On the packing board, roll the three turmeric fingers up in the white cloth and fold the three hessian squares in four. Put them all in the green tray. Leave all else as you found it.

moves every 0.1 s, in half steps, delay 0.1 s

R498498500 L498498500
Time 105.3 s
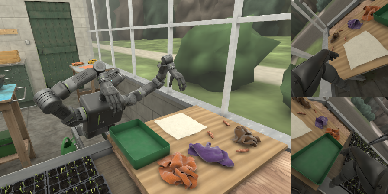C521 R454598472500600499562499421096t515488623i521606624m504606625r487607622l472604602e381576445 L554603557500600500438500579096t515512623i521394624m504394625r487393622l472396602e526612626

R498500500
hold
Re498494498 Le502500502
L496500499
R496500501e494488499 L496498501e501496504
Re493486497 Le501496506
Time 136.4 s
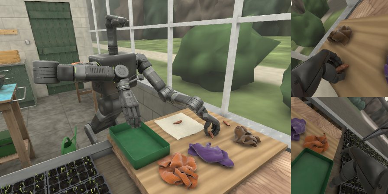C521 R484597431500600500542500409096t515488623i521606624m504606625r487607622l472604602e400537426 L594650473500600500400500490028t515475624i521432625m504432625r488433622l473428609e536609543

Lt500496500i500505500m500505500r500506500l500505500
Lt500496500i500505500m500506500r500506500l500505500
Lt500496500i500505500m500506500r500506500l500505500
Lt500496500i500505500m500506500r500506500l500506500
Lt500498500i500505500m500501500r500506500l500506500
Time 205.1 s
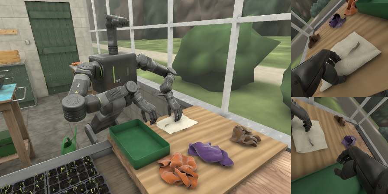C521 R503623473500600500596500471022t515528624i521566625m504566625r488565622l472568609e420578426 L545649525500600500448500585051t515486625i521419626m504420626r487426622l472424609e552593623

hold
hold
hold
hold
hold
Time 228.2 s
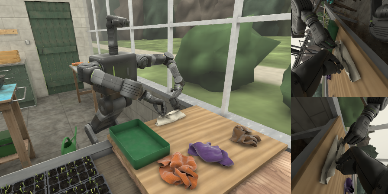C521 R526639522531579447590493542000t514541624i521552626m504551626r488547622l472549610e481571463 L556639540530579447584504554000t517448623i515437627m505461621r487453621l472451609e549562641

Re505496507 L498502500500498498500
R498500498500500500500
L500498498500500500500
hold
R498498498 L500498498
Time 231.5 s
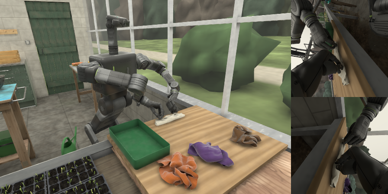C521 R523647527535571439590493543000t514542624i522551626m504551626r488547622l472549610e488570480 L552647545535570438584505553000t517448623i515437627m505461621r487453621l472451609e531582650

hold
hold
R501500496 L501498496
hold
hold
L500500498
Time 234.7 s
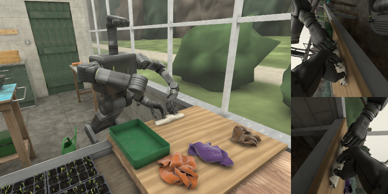C521 R523648528534571439590494543024t515527624i521566626m504567625r487567622l472569609e488571480 L551649545535571439584505554025t515473625i521433625m504434626r488434621l473431609e530582651

R493492503509502502500t500497500i500503500m500502500r500503500l500503500e493510487 L493492507503500504500t500502500i500498501m500498500r500497500l500498500
R489488504515504503500t500492500i500508500m500508500r500509500l500509500e490510478 L492486512507500505500t500508500i500493501m500492500r500492500l500492500
R488482502519506504500t500487500i500513500m500513500r500511500l500513500e486510470 L494482513509500506500t500513500i500488500m500487500r500489500l500487500
R490478500523512504500t500484500i500516500m500515500r500512500l500516500e481518463 L500478508509492513500t501516500i500484500m500485500r500487500l500484500
R493476493527518501500t500482500i500517500m500517500r500514500l500515499e476524462 L506474501510484518500t501517500i500483500m500484500r500485501l500486499e507480503
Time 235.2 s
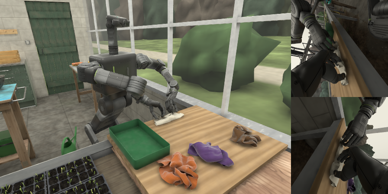C521 R520645529530579447592491538045t515517624i521577626m504577626r487576622l472580610e485574473 L550646548533575443583506555044t515483625i521424626m504423626r488424622l473420610e531577652

R494474489529520501500r500514500e474528460 L510470498512480522500m500488500r500486500e504488499
R493474487527522501500l501504499e470532461 L511470496512480522500t500507499l500496499e504496499
R495474487527522501500e469534465 L513470493512480522500l500497499e506498497
R495476487527522501500e467534468 L515472493510480522500e507500495
R497482484520524500500e474536481 L513480491510476518500e504502497
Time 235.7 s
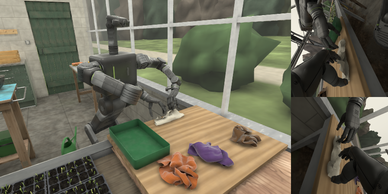C521 R519639528520591464598485516074t515502624i521591626m504591625r487592622l473593608e477582462 L553639549525587457570515570073t515497624i522409626m504409626r488408622l472407608e533574652

R499488486514526499500e481536496 L510488490509472515500e506496497
R499494486512526500500e484536501 L508492488509470515500e507494497
R499494484511526502500e486532503 L508492488509470515500e509494494
R501494484511526502500e489528504 L509494486509470513500e515490493
R501494484512526500500e487528505 L509494486509470513500e517490491
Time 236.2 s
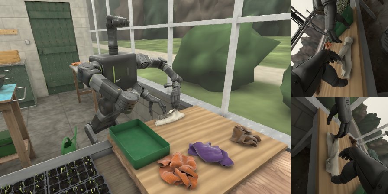C521 R518636524511596473598486490074t515502624i521591626m504591625r487592622l473593608e472591461 L556636547522593470546517587074t515498624i522409626m504409626r488408622l472407608e536572650

R501494484512528500500e487526505 L509492486509470515500e515494491
R501494484512528500500 L509492486509468515500e518488488
R499496484513526502500 L509494486509468513500e522484486
R499496482513526502500 L509494486509470513500e524480485
R500494482512526500500 L509494486509470515500
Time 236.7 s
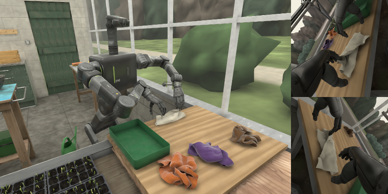C521 R518635520505598483593489464074t515502624i521591626m504591625r487592622l473593608e468597461 L559635544516597484517513598074t515498624i522409626m504409626r488408622l472407608e542568646

R501494484510526500500 L509494486509470515500
R499494484511528502500e500502502 L511494486509470513500
R499494484513528502500e506488497 L511494486509470513500
R500494482512526500500e507482493 L509494486509468515500
R500494482512526500500e507484493 L510494488509470515500
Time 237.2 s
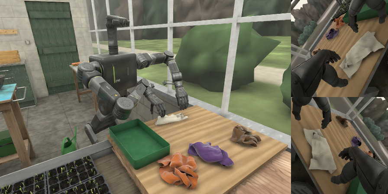C521 R518634516501600494580495441074t515502624i521591626m504591625r487592622l473593608e468596461 L562634541507600495489506599074t515498624i522409626m504409626r488408622l472407608e552554637

R500494488508520500500e507486495 L506496489506476511500
R498496492506514501500e506488497 L504496491503484507500
hold
L498498498500498500500
hold
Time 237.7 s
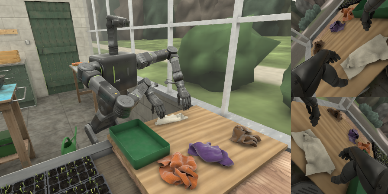C521 R518634514500600500572500430074t515502624i521591626m504591625r487592622l473593608e469594459 L563633539500600500473500596074t515498624i522409626m504409626r488408622l472407608e555549632

L498498498
Lt500496500i499501499m500503499r500503500l500502501
L498500498t500490500i499506499m500508499r500508500l500508501
L495502497t500486500i500511500m500512500r500512500l500512501
L495506495t500487500i500513500m500512500r500512500l500512500
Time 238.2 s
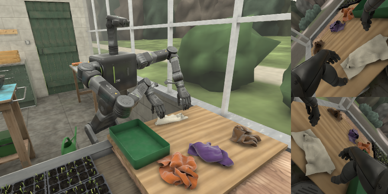C521 R518634514500600500572500430074t515502624i521591626m504591625r487592622l473593608e469594459 L563634539500600500473500596058t515489624i521416625m504417625r488416622l473416609e556549632

L495508493500502500500t500497500i500502500m500500501r500505500l500503500
L494508491t501487498i500507499m500502499r500505500l500503500
L492508491500502500500t500499500i500504500m500504500
L492508491t500495500m500504500l500503500
L492508491500502500500t501485497i500509499m500507499
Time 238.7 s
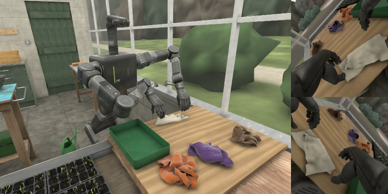C521 R518634514500600500572500430074t515502624i521591626m504591625r487592622l473593608e469594459 L561636537500600500475500597039t515479624i521425625m504424625r488425622l472423609e558548628

L493510493t500501500i500501500m500501500
L495510493500502500500t499507501i500498500
L495510495
L497508494
L497510494t500501500e508496486
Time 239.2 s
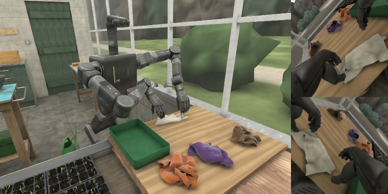C521 R518634514500600500572500430074t515502624i521591626m504591625r487592622l473593608e469594459 L560640536500600500476500597040t515481624i521426625m504425625r488425622l472423609e560548625

L495510495e509492482
L495510497
L497510496
L497512496
L498514498e506502489
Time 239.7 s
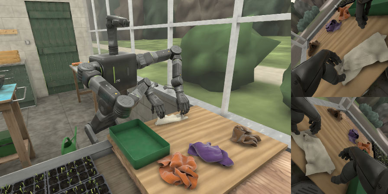C521 R518634514500600500572500430074t515502624i521591626m504591625r487592622l473593608e469594459 L560643535500600500476500597040t515481624i521426625m504425625r488425622l472423609e562549621

L498514498e507498484
L498514498
L498512500
L498506500
hold
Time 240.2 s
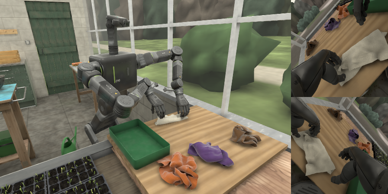C521 R518634514500600500572500430074t515502624i521591626m504591625r487592622l473593608e469594459 L560647535499600500476500597040t515481624i521426625m504425625r488425622l472423609e563549619

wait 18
Lt500498500i500502500m500503500r500503500l500503500
Lt500495500i500504500m500505500r500505500l500505500
Lm500505500r500505500l500505500
Lt500496500i500504500m500505500r500505500l500505500
Lt500496500i500504500m500505500r500505500l500505500
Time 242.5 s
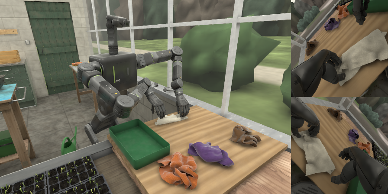C521 R518634514500600500572500430074t515502624i521591626m504591625r487592622l473593608e469594459 L560647535500600500476500597031t515476624i521429625m504430625r488430622l472428609e563549619

Li500504500m500505500r500505500l500505500
Lt500496500i500504500m500505500r500505500l500505500
Lt500496500i500504500m500505500r500505500l500505500
Lt500496500i500504500m500505500r500505500l500505500
Lt500496500i500504500m500505500r500505500l501505500
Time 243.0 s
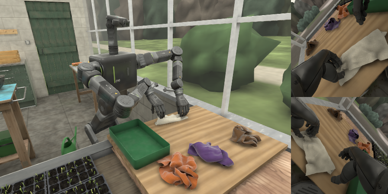C521 R518634514500600500572500430074t515502624i521591626m504591625r487592622l473593608e469594459 L560647535500600500476500597019t515471624i521436625m504438625r488438622l472436609e563549619

Lt500496500i500504500m500505500r500505500l501505500
Lt500496500i500504500m500505500r500505500l500505500
Lt500496500i500504500m500505500r500505500l500505500
Lt500496500i500504500m500505500r500505500l500505500
Lt500495500i500504500m500505500r500505500l500505500
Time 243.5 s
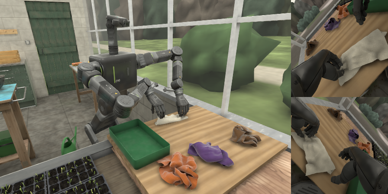C521 R518634514500600500572500430074t515502624i521591626m504591625r487592622l473593608e469594459 L560647535500600500476500597006t515465624i521442625m504446625r488446622l472444609e563549619

Lt500495500i500505500m500505500r500505500l500505500
Lt500495500i500505500m500505500r500505500l500504500
Lt500495500i500505500
Lt500494499i500506499
Lt500492499i500507498
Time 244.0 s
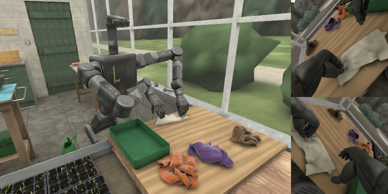C521 R518634514500600500572500430074t515502624i521591626m504591625r487592622l473593608e469594459 L560647535500600500476500597000t515461625i521447626m504452626r488453622l472451609e563549619

Lt500491497i500505498m500503498
Lt502479491i499512495m500507496
Lt504468484i498518492m501510494
Lt504465482i497520491m502510494
hold
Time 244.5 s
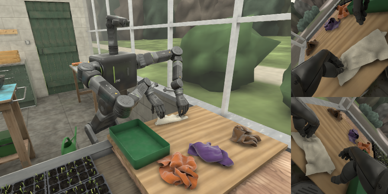C521 R518634514500600500572500430074t515502624i521591626m504591625r487592622l473593608e469594459 L560647535500600500476500597000t513459625i520447626m504453626r488453622l472451609e563549619

Li500521491
hold
hold
L496496503500500498500
L497492505t505472487i499518492m502507496
L495488507495500497500t504476490i500516494m502506497
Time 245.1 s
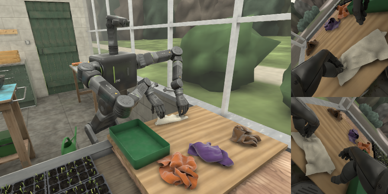C521 R518634514500600500572500430074t515502624i521591626m504591625r487592622l473593608e469594459 L560646535500600499476501597000t514458625i520447626m502453625r488453622l472451609e563550620

L493486507493500497500t503479491i498514494m502505497e484502523
L494486511495500495500t503482493i495510496m502505498e486498523
L494486511495502495500t503484494
L492490514491500496500t503485495i497510496
L491494514489500494500t503486495m501505497
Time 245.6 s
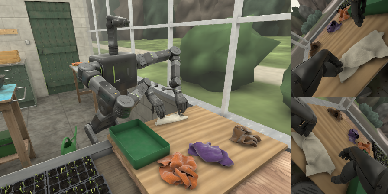C521 R518634514500600500572500430074t515502624i521591626m504591625r487592622l473593608e469594459 L559643538504600494477507597000t513456624i522448626m503452626r488453622l472451609e558552629

L491496516486500492500t503487495
L491498516488500492500i499511496
L489500516489500494500
L489500514488500492500t503488496m502505498
L491504516488500492500i498510497e450542544
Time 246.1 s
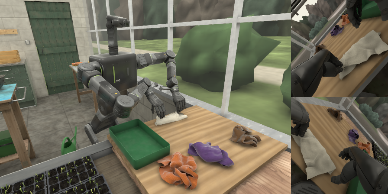C521 R518634514500600500572500430074t515502624i521591626m504591625r487592622l473593608e469594459 L557643542510598482477520595000t513456624i522448626m503452626r488453622l472451609e548561642

L491506514486500492500e445550543
L492508510486500492500e445550541
L492510512489500494500e447544533
L492510512489502494500e445542529
R500498498 L492510510489502494500e446538527
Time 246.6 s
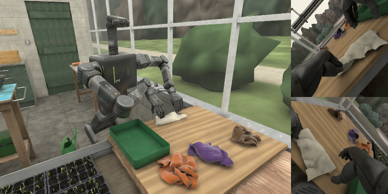C521 R518633514500600500572500430074t515502624i521591626m504591625r487592622l473593608e469594459 L555645546517594471479532592000t514456624i521448626m504452626r488453622l472451609e533573652

L493508507491500496500e459530518
L495504505493500497500e473518509
Le485508505
hold
L500500498
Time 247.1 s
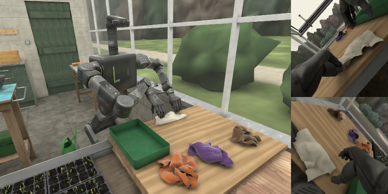C521 R518633514500600500572500430074t515502624i521591626m504591625r487592622l473593608e469594459 L554646547520591465481539590000t514456625i521448626m504452626r488453622l472451609e526578655

hold
hold
L500498500
L500500502500500498500
L499500504498500498500
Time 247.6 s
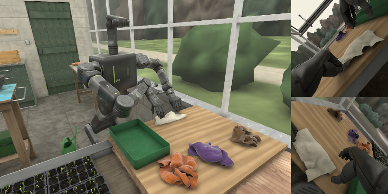C521 R518633514500600500572500430074t515502624i521591626m504591625r487592622l473593608e469594459 L554647548520591465481539590000t514456625i521448626m504452626r488453622l472451609e526578655

L497502507498498498500t502488496
L498502509497498496500
L498502509497500496500
L498502509496500499500
L497502507496500499500
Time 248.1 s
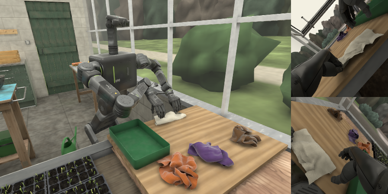C521 R518633514500600500572500430074t515502624i521591626m504591625r487592622l473593608e469594459 L553648550522590462481542589000t514456625i521448626m504452626r488453622l472451609e520580657

L497500507
L497500507498500498500
L497500507498500498500
L499500504498500498500
hold
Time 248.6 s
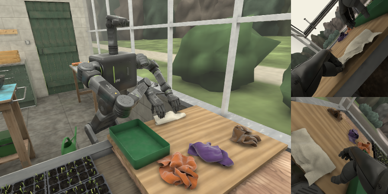C521 R518633514500600500572500430074t515502624i521591626m504591625r487592622l473593608e469594459 L553648552524588460482545587000t514456625i521448626m504452626r488453622l472451609e516581658

L500500498
hold
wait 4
L501500496
hold
L500498498
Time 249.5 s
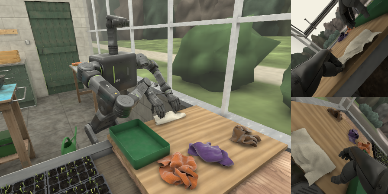C521 R518633514500600500572500430074t515502624i521591626m504591625r487592622l473593608e469594459 L553648552524588459482545587000t514456625i521448626m504452626r488453622l472451609e516582658

hold
hold
Lt502489496i499509497m500504498r500499500
Lt502497498i499503499m500498499r499494500l499495500
Lt501508500i500492501m500491499r499488500l499486501
Lt501514500i499492499m500485500r500485500l500485500
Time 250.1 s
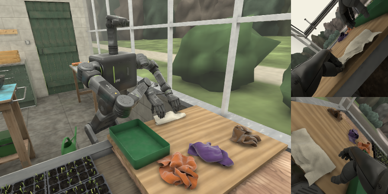C521 R518633514500600500572500430074t515502624i521591626m504591625r487592622l473593608e469594459 L553648552524588459482545587000t514457624i521448626m504450626r487450622l472448609e516581658

Lt502514500i500487499m500486500
Lt501508500i500491499m500492500r500493500l501494499
Li500494500r500497500
Li500499500
Lt500502501
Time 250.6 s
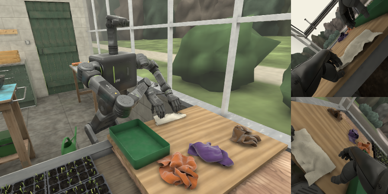C521 R518633514500600500572500430074t515502624i521591626m504591625r487592622l473593608e469594459 L553648552524588459482545587019t515469624i521436626m504435625r487435622l472433609e516581658

hold
Lt500503501
Lt500503500
hold
Lt500504500
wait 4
Lt500504501
Le492506502
Le492508500
hold
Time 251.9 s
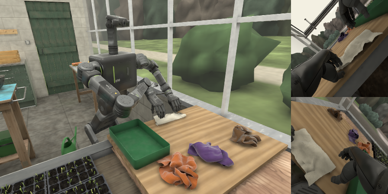C521 R518634514500600500572500430074t515502624i521591626m504591625r487592622l473593608e469594459 L553648552524588459481545587020t515470624i521436626m504435625r487435622l472433609e515582658

hold
Le492506500
hold
Lt501504502e490510500
hold
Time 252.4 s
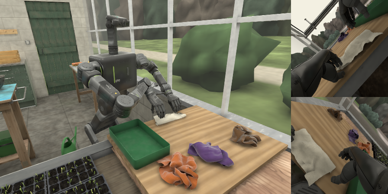C521 R518633514500600500572500430074t515502624i521591626m504591625r487592622l473593608e469594459 L553648552524588459482545587020t515470624i521436626m504435625r487435622l472433609e513584658

Le485514499
L502502498e473524499
Le458538496
Lt500505500e441554489
Le424570478
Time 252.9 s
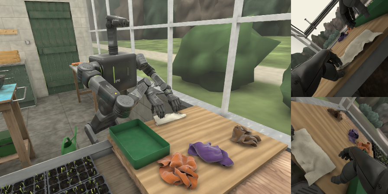C521 R518633514500600500572500430074t515502624i521591626m504591625r487592622l473593608e469594460 L553648552524588459482545587019t516470625i521436626m504435625r487435622l472433609e503592657

Lt499506500e418578465
Le417580453
Le429570451
hold
hold
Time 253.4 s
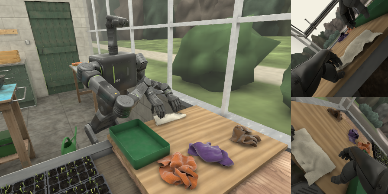C521 R518633514500600500572500430074t515502624i521591626m504591625r487592622l473593608e469594460 L553648552524588459482545587021t515471624i521436626m504435625r487435622l472433609e485610647

Lt500504501
L500496500
L500490502
L500482502504500501500e500498502
L498476502t500498500e503496504
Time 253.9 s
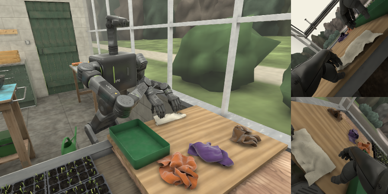C521 R518633514500600500572500430074t515502624i521591626m504591625r487592622l473593608e469594460 L553646553523589460482544588024t515475625i521436626m504435625r487435622l472433609e485609648

L498474500504500501500t500496500
L500474500505500503500t500499499i500497500m500497500r500497500l500497500
L504470491509504506500t500507499i500491500m500492500r500491500l500492500
L507468482516506507500t500513500i500486500m500487500r500487500l500487500
L511466475522508508500t500516500i500484500m500485500r500486500l501485500
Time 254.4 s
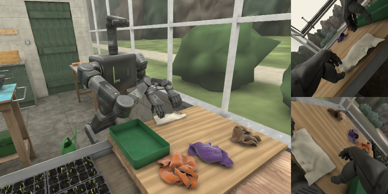C521 R518633514500600500572499430074t515502624i521591626m504591625r487592622l473593608e469594460 L553639552519593467482536591037t515479624i521427626m504427625r487427622l472425609e493608649

L513470471525508511500t500517500i500483500m500484500r500483500l501487500
L514476467527506513500t500518500i500483500m500483500r500484500l501488498
L513484463527506513500t500514500i500487500m500486500r500486500l500491498
L513492463527506513500l500494498
L513496465525504513500l500496498
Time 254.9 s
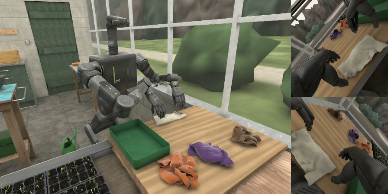C521 R518633514500600500572500430074t515502624i521591626m504591625r487592622l473593608e469594459 L557634545506599490486511598084t515503625i521403626m504404626r487404622l473405607e523604643

L509496474518502511500l500497499
L505498483511502506500
L500498492507500503500
hold
hold
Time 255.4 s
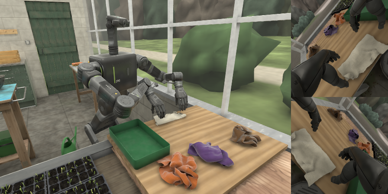C521 R518633514500600500572500430074t515502624i521591626m504591625r487592622l473593608e469594459 L558634541500600501486499599085t515503625i521403626m504403626r487403622l473404606e534601637

hold
R504504501t500502500i500499500m500499500r500499500 L501502496
R511510504500498500500t500505500 L503508493
R520516508500494500500t500501500 L507514493498498500500
R525520511500494500500 L507520493
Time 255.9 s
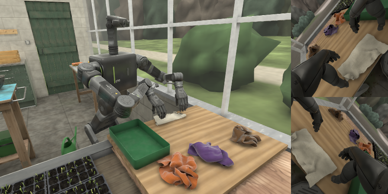C521 R521636515500600500573500432071t515505624i521590626m504590625r487591622l473593608e470594461 L559636540500600500485500599085t515503625i521403626m504403626r487403622l473404606e534602636

R527520511502494500500 L507522493500498500500
R525522511502494500500 L507520493500498500500
R518522509 L505520493
R511522506500498500500 L503522495498498498500
R505522503 L502522498
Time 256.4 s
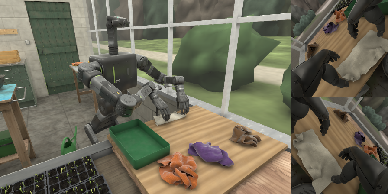C521 R527642518500600500576500435072t515503624i521590626m504590626r487591622l473593608e472595464 L561642539500600499484500599085t515503625i521403626m504403626r487403622l473404606e532605635

R500522500 L500520498
R498522500 L498520498
R500520498 L498520498
R500516498 L500516498e491510496
R498510498 L500510498e493508495
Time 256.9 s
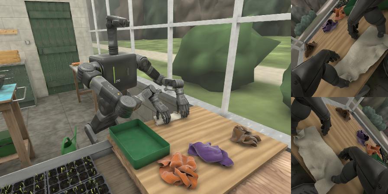C521 R527648519500600500576500435072t515503624i521590626m504590626r487591622l473593608e471597465 L561648539500600499484501599085t515503625i521403626m504403626r487403622l473404606e530608634

R498504498
hold
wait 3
R500502498 L498502500
R500506498 L498508500
R498508500 L500508498
